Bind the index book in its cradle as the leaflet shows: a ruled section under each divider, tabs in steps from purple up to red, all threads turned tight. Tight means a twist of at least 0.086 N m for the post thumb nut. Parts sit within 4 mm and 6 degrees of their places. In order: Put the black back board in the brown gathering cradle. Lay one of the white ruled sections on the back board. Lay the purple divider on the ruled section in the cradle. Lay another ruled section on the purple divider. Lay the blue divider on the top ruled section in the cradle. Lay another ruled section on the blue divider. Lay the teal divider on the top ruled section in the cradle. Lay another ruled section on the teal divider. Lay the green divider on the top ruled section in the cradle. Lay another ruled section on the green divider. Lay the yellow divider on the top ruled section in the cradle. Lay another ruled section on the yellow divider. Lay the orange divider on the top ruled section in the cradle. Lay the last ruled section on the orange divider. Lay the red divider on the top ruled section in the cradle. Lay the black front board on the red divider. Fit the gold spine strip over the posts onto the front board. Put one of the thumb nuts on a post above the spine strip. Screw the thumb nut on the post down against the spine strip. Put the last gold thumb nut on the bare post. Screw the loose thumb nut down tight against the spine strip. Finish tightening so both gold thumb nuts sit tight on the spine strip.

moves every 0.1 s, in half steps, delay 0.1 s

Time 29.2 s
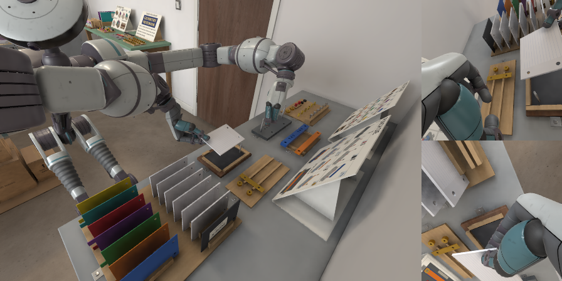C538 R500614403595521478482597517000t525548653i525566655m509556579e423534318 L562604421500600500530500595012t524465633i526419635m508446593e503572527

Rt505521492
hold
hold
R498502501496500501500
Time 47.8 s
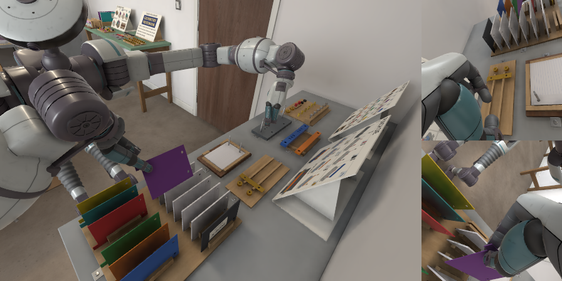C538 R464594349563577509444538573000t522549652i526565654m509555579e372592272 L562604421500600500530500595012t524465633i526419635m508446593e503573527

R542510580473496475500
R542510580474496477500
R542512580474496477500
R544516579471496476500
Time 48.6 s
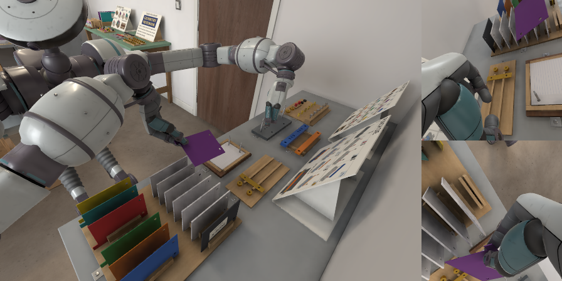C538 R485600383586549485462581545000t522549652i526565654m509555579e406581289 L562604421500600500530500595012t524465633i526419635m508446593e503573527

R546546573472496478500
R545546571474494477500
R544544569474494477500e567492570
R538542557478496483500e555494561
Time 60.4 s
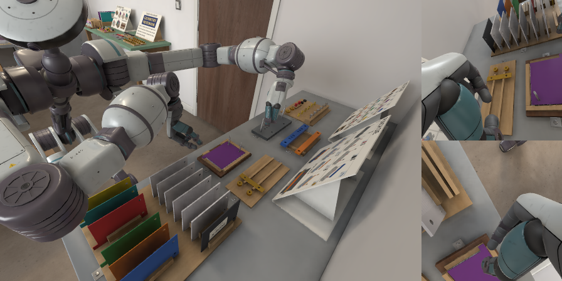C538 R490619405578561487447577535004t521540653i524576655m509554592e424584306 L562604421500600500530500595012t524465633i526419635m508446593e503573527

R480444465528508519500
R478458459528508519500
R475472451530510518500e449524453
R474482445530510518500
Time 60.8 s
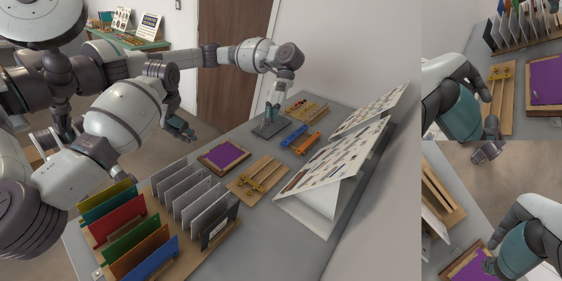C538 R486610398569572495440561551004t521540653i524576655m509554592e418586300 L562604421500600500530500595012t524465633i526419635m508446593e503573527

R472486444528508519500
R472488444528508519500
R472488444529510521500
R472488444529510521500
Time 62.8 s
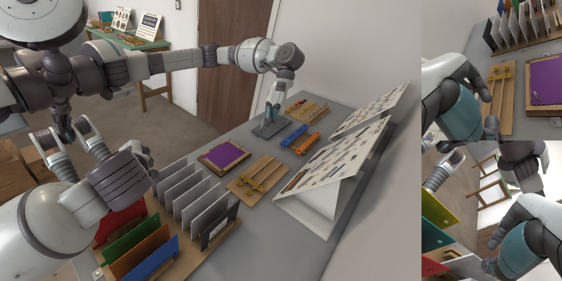C538 R462610357532583546446476581004t521540653i524576655m509554592e370617277 L562604421500600500530500595012t524465633i526419635m508446593e503573527

R500522500
R498530501t500501500i500499500
R498534501t500504500i500495500
R500534500
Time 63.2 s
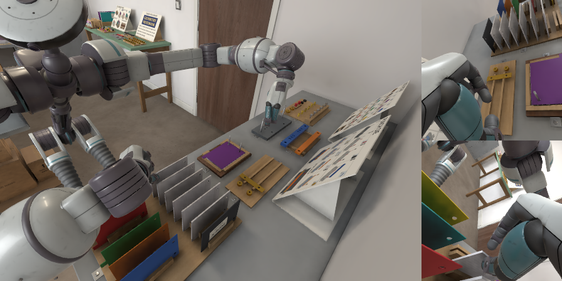C538 R461616358532583546447476581003t522541653i524575655m509554592e368620278 L562604421500600500530500595012t524465633i526419635m508446593e503573527

R500526500t500504500i501495500
R500518500t500503500i501495500
Rt500503500i501495500
Rt500503500i501495500
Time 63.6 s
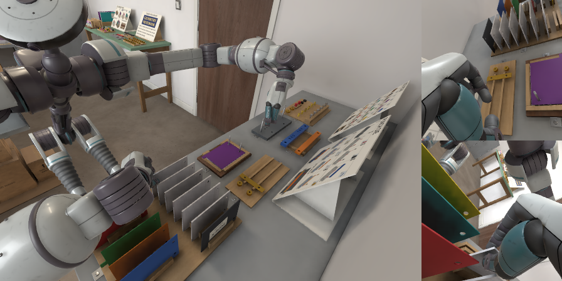C538 R462620358532583546447476581000t522545653i525568655m509554592e367622278 L562604421500600500530500595012t524465633i526419635m508446593e503573527

Rt500504500i500496500
Rt500506498i501493497m500500499
Rt501514495i502485494m500500496
Rt503520492i504479491
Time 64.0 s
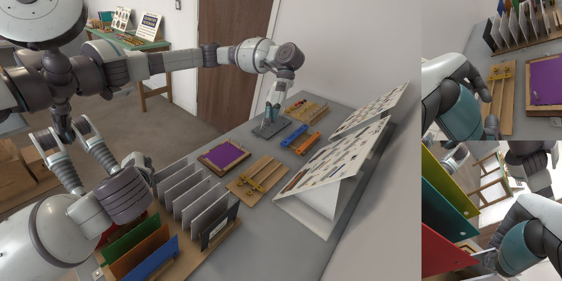C538 R461620358532583546447476581000t521547653i525566655m509554591e367622278 L562604421500600500530500595012t524465633i526419635m508446593e503573527

Rm500500496
Rt502520493i503479491m500500496
Rm500500496
Rt502519493m500500496
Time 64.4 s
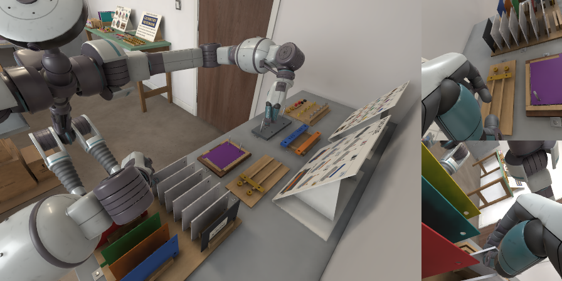C538 R461620358532583546447476581000t520548652i525565655m509554586e367622278 L562604421500600500530500595012t524465633i526419635m508446593e503573527

hold
Rt506520493i504480492m500500496
hold
hold
R500492500t504519493m500501498
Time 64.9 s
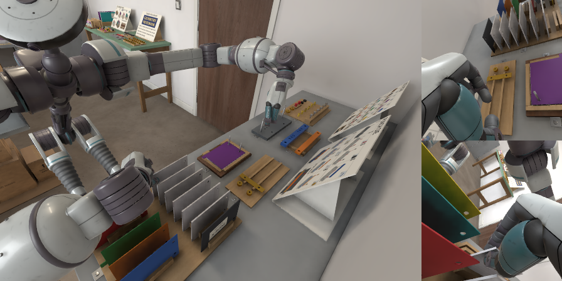C538 R461620358532583546447476581000t521548652i528565655m509554581e367622278 L562604421500600500530500595012t524465633i526419635m508446593e503573527

R500480500
R500460500
R499442498
R500424500
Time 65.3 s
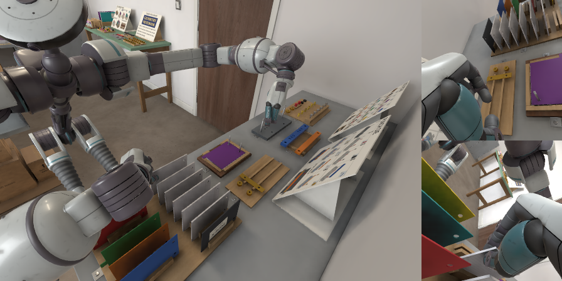C538 R461614358532583546447476581000t521548652i528565655m509555580e369618277 L562604421500600500530500595012t524465633i526419635m508446593e503573527

R501412502t505519493m500501499
R503416505498498497500
R508428511493498493500
R516454523486498488500
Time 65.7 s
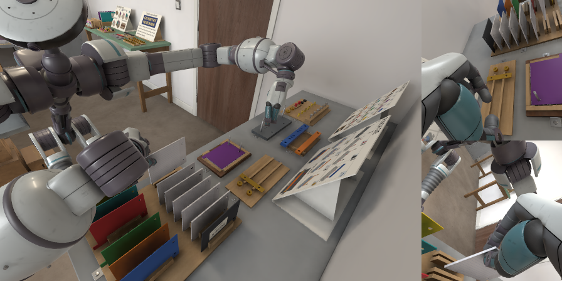C538 R462596358534583545446478581000t521548652i528565655m509556579e375608276 L562604421500600500530500595012t524465633i526419635m508446593e503573527

R520478532480498482500t506519493
R525496539476496480500
R526502540472496478500
R527506542472498478500
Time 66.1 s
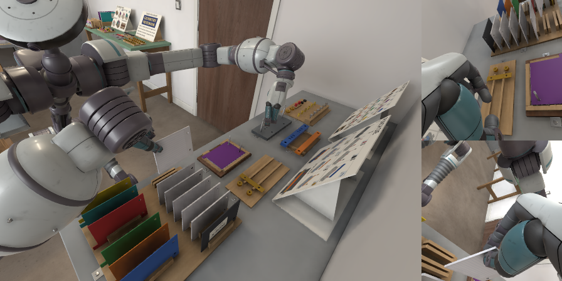C538 R467592365543584532442498582000t521548652i528565655m509556579e384600278 L562604421500600500530500595012t524465633i526419635m508446593e503573527

R527506542474498477500t507519493i501480491
R526506540474496477500
R526506540471496476500
R526508543471496476500t508520493i503481492
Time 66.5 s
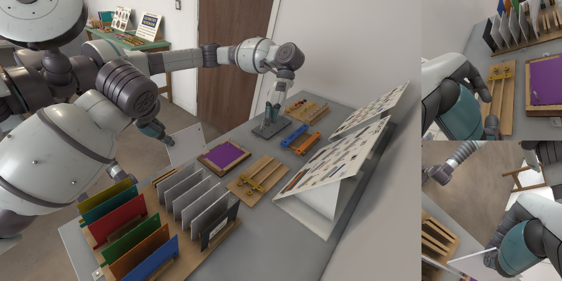C538 R474593373557581516442525578000t521548653i525565655m509556579e393593281 L562604421500600500530500595012t524465633i526419635m508446593e503573527

R527508542474496477500
R527508542474496477500
R526510540471496476500
R526510540471496476500
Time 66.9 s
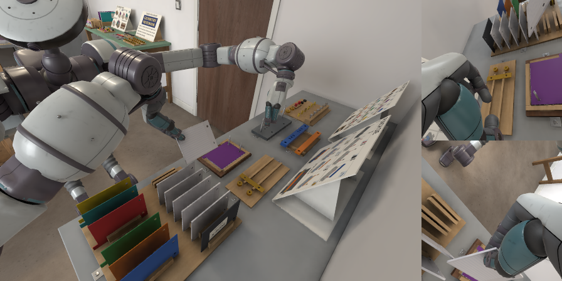C538 R481595382570572502447550568000t521548653i525565655m509556579e402585286 L562604421500600500530500595012t524465633i526419635m508446593e503573527

R526510540474496477500
R526514540474496477500
R528520539471496476500
R528530539471496476500
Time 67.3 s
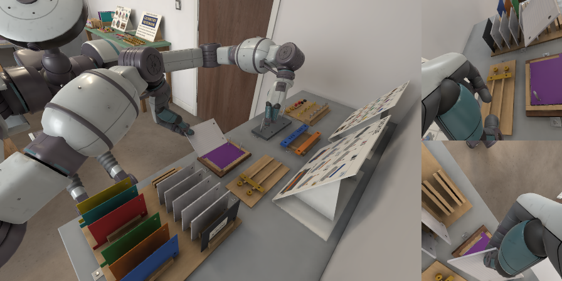C538 R487597390581558490455572553000t521548653i525565655m509556579e411579293 L562604421500600500530500595012t524465633i526419635m508446593e503573527

R527538538474496477500
R525544536474496477500t509520492
R524544534472496478500
R524544534472498478500
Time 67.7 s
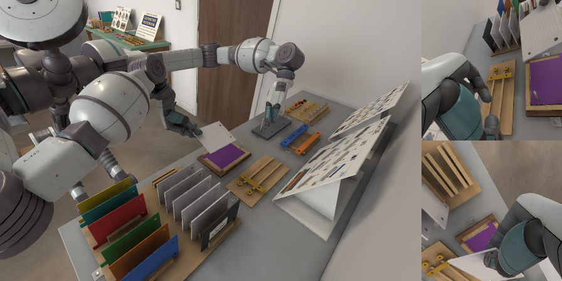C538 R493603397589542483466586538000t521548653i525565655m509556579e417577299 L562604421500600500530500595012t524465633i526419635m508446593e503573527

R526544533475498478500e540490546
R525542532480496482500
R520536525485498489500
R513528515491500494500
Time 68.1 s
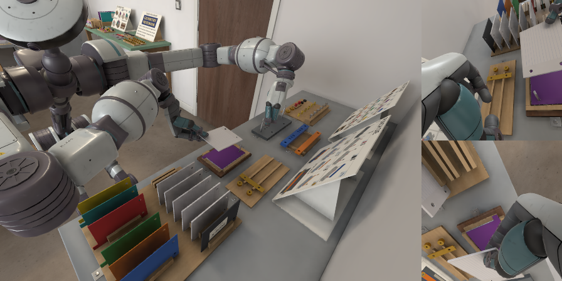C538 R499613405595523479481596519000t521548652i525565655m509556579e427576310 L562604421500600500530500595012t524465633i526419635m508446593e503573527

R509518509
R505508504
R501502502
hold
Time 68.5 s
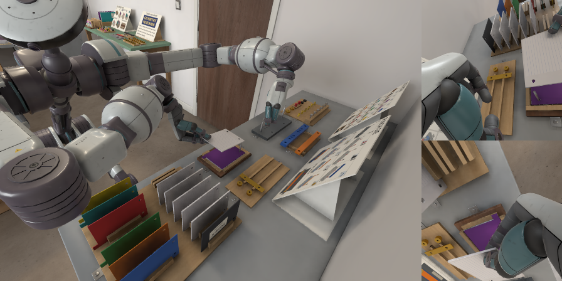C538 R501616407595521478482597516000t521548652i525565655m509556579e429577312 L562604421500600500530500595012t524465633i526419635m508446593e503573527

hold
R502504503
R506506505500500497500
R510512507498502494500
R511516509498502494500
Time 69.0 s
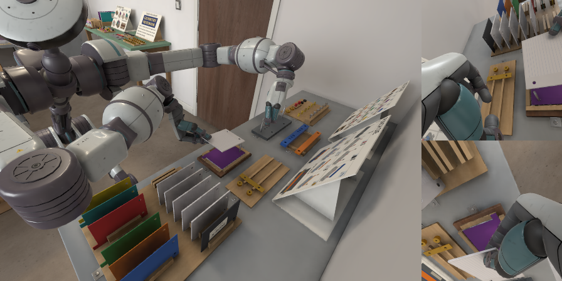C538 R502617408595520478484597517000t521548652i525565655m509556579e430578313 L562604421500600500530500595012t524465633i526419635m508446593e503573527

R510518510498502494500
R507516507499502496500
R502514503
R500512500
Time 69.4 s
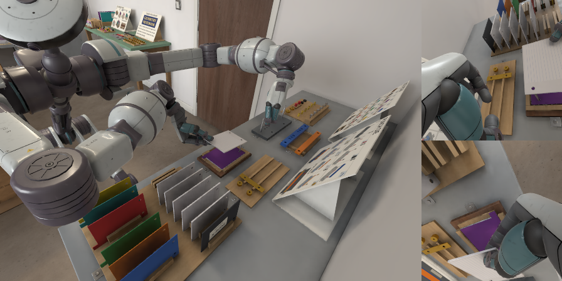C538 R504620409596516476487598516000t521548652i525565655m509556579e431580315 L562604421500600500530500595012t524465633i526419635m508446593e503573527

R500512500t510520492e500500500
R500512500
R500510500
R500508500
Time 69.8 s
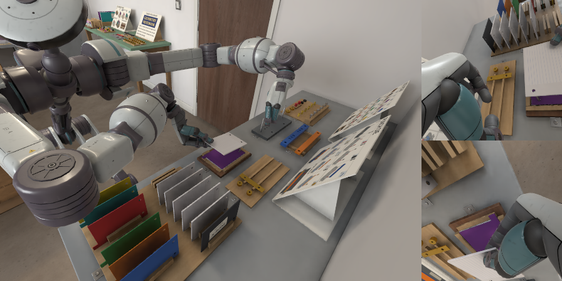C538 R504623409596516476487598516000t521548652i525565655m509556579e431581315 L562604421500600500530500595012t524465633i526419635m508446593e503573527

hold
hold
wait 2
R500502500
R500506500499500498500
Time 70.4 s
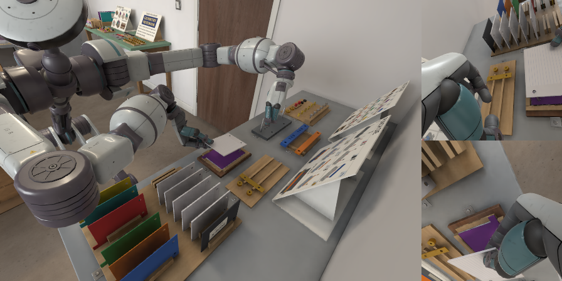C538 R504624409596516476487598516000t521548652i525565655m509556579e431581315 L562604421500600500530500595012t524465633i526419635m508446593e503573527

R500510500
R501512502
R501514502
R500512500
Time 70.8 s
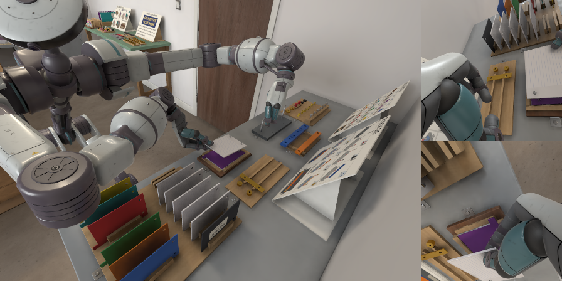C538 R504626410596516476488598515000t521548652i525565655m509556579e431583316 L562604421500600500530500595012t524465633i526419635m508446593e503573527

R499508498
hold
hold
hold
R501506502497500502500
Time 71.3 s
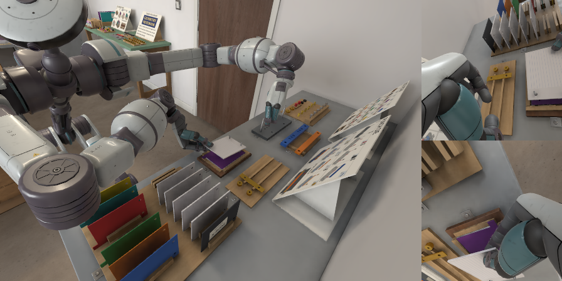C538 R504628409596516476488598515000t521548652i525565655m509556579e431584315 L562604421500600500530500595012t524465633i526419635m508446593e503573527

R501512502495500506500
R502514503491500509500
R503514500491500509500t508515495i502486494e508514514
R502510499t503505499i501495499
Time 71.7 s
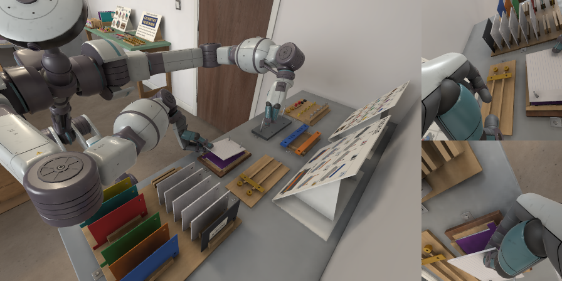C538 R504630410595518475484598511000t521548652i525565655m509556579e432583317 L562604421500600500530500595012t524465633i526419635m508446593e503573527

Rt500499500i500501500
R500500497
R500500497501500502500i500501499
R500500497501500504500t501500500
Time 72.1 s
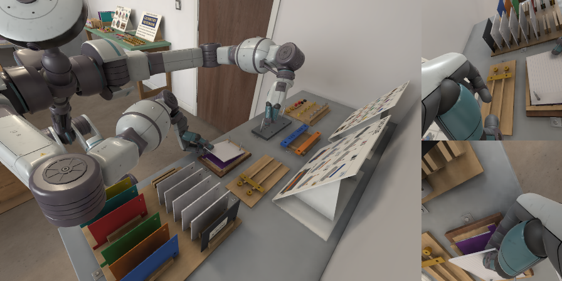C538 R505631409595520475482598510000t521546653i525567655m509556579e432586318 L562604421500600500530500595012t524465633i526419635m508446593e503573527

R500500497503500510500t501497500i500502500
R502500499505500518500t501493500i499508500m500499504
R502500496506500523500t500493500i498510499m500498508
R503500493506500525500t500496501i499506500m500498509
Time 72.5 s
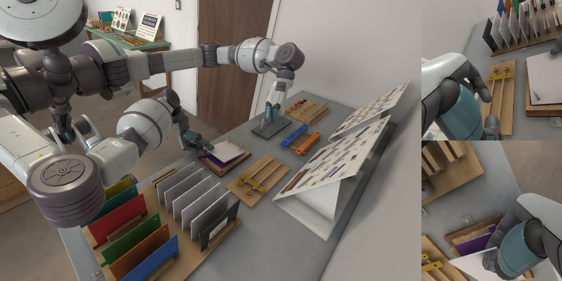C538 R505632409592530476472595512002t522542653i525572655m509555581e432586317 L562604421500600500530500595012t524465633i526419635m508446593e503573527

R500498490507500524500t499500500m500497506
R492498486505500518500t500501500m500499504
R488498479504500512500m500500503
R483486480506502513500
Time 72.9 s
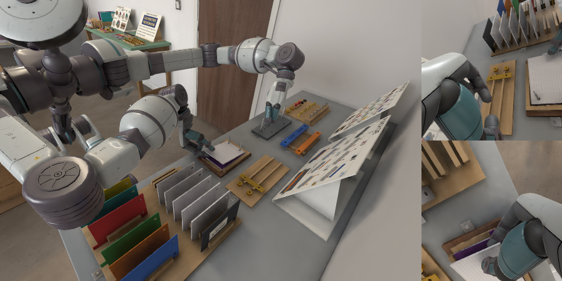C538 R504632406586545478458589516004t521540653i524577655m509552589e430586315 L562604421500600500530500595012t524465633i526419635m508446593e503573527

R480472482511504512500m500501502
R478454483519506513500m500501502e479490471
R477438485524508517500
R476430483527508518500m500501502
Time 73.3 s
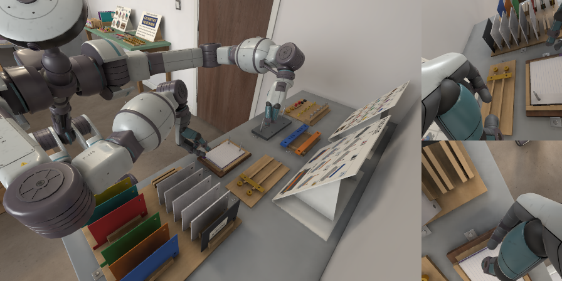C538 R499625402581556481450582527005t521540653i524576655m509554592e426585309 L562604421500600500530500595012t524465633i526419635m508446593e503573527

R475432478527508518500
R474446460527508518500
R473460438526508516500
R473476416524508513500
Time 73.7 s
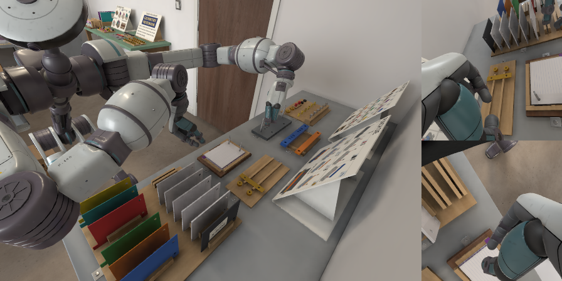C538 R493612396572569489442568545005t521540653i524576655m509555593e418587300 L562604422500600500530500595012t524465633i526419635m508446593e503573527

R471486403521506512500
R472490398519506513500
R472490398520506515500
R472490398521506512500
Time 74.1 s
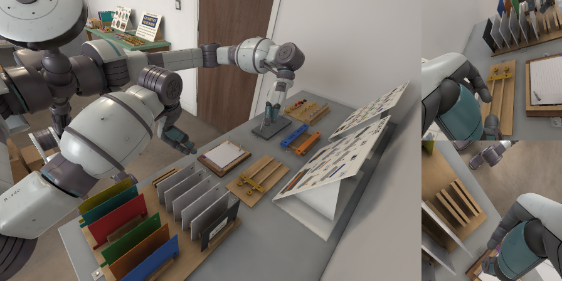C538 R487609378565576496439555556005t521540653i524576655m509555593e405591289 L562604421500600500530500595012t524465633i526419635m508446593e503573527

R472492395521506512500
R472492395519506513500
R471492396519506513500
R472492398519506513500
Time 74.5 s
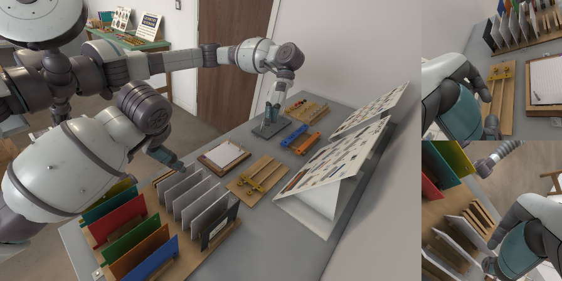C538 R480607356558581507437540567005t521540653i524576655m509555593e388597279 L562604421500600500530500595012t524465633i526419635m508446593e503573527

R472492398519506513500
R472490398519508513500
R471492396519508513500
R472492398519506513500
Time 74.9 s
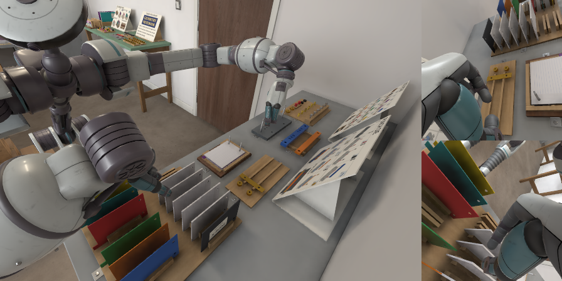C538 R472605331550585518437521575005t521540653i524576655m509555593e370600272 L562604421500600500530500595012t524465633i526419635m508446593e503573527

R473492396519506513500
R473494399519506513500e460478484
R474498401519506513500e458466483
R480504409520506515500e476478490
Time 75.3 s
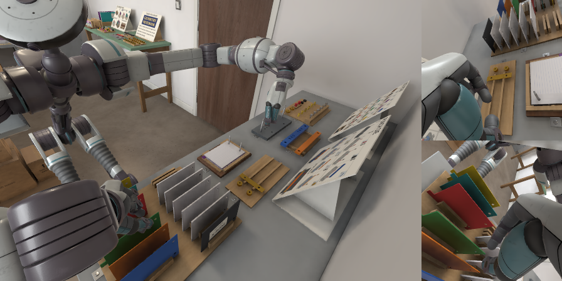C538 R465604309542586530439502579005t521540653i524576655m509555593e361596269 L562604421500600500530500595012t524465633i526419635m508446593e503573527

R485512420520506515500e487488495
R492522433519506513500e489486495
R494524443519508513500e496494498
R497520458514506510500
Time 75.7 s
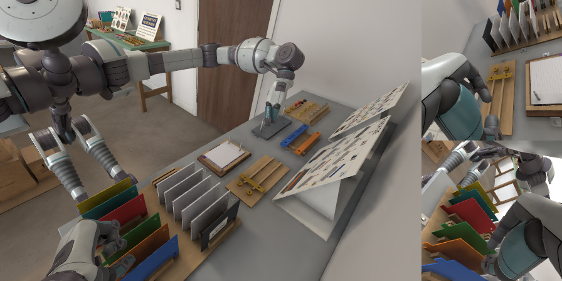C538 R462606294536584541443485581005t521540653i524576655m509555593e359594268 L562604421500600500530500595012t524465633i526419635m508446593e503573527

R499514474509502506500
R500506490
hold
R500500500498502501500
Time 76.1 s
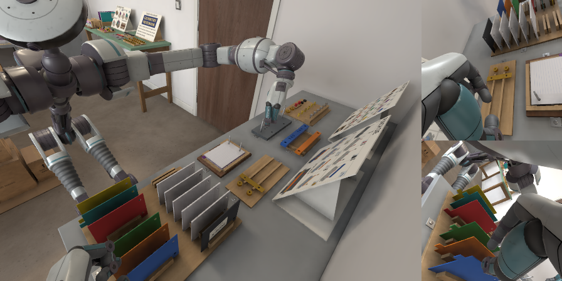C538 R461609288532582547446476580005t521540653i524576655m509555593e360595269 L562604421500600500530500595012t524465633i526419635m508446593e503573527

hold
hold
R500504500
R501510502
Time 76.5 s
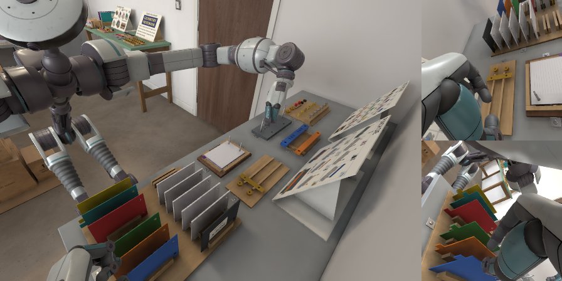C538 R461609288532583546447476581005t521540653i524576655m509555593e359595269 L562604421500600500530500595012t524465633i526419635m508446593e503573527

R503516500
R502522499
R502528499
R502530499i500498500
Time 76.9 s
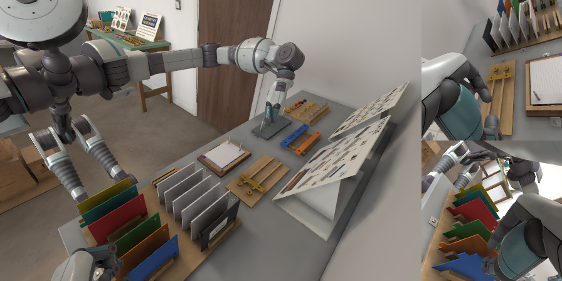C538 R462613288532583546447476581005t521540653i524576655m509555593e359597269 L562604421500600500530500595012t524465633i526419635m508446593e503573527

R500530500t500504500i500495500
R500526500i500495500
R500520500i501495500
R500514500t500503500i501494500
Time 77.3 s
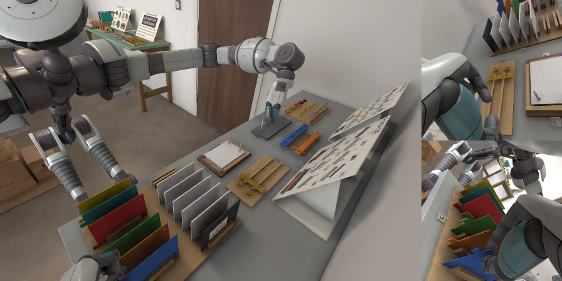C538 R462619288532583546447476581000t522543653i524572655m509555593e359600269 L562604421500600500530500595012t524465633i526419635m508446593e503573527

Rt500503500i501495500
Ri501495500
Rt500503501i500497500
Rt500504500
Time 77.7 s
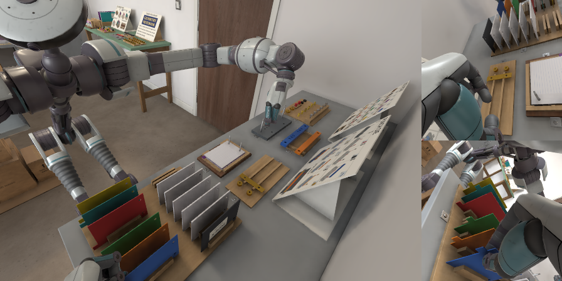C538 R462621288532583546447476581000t522546653i525567656m509555593e359600269 L562604421500600500530500595012t524465633i526419635m508446593e503573527

Rt500500499i500497499
Rt501506497i502491497m500500498
Rt502513495i503484494m500499496
Rt502520493i503483493
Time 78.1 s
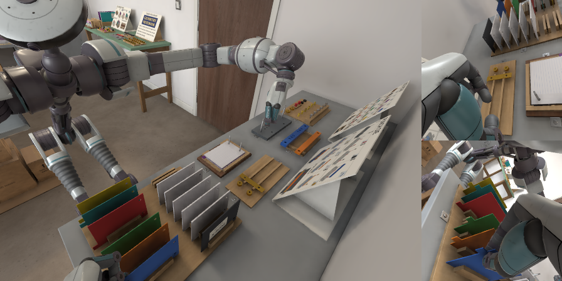C538 R462621288532583546447476581000t522545653i526563654m509555592e359600269 L562604421500600500530500595012t524465633i526419635m508446593e503573527

Ri502485494m500500496
Rm500500496
Rm500500496
R500490500m500500496
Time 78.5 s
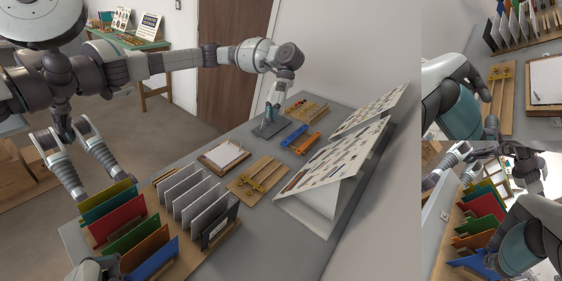C538 R462621288532583546447476581000t521547653i525563655m509554587e359600269 L562604421500600500530500595012t524465633i526419635m508446593e503573527

R500478500
R500460500i503483493m500500496
R500444500
R500424500m500500496
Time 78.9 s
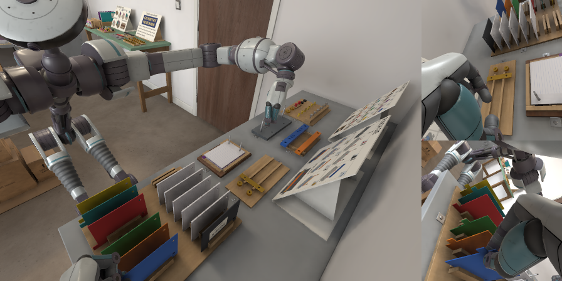C538 R462614288532583546447476581000t521547652i525563655m509554582e360597269 L562604421500600500530500595012t524465633i526419635m508446593e503573527

R501412502
R502414513498498497500
R506428530493498493500t503518494m500502499
R514454554485498489500
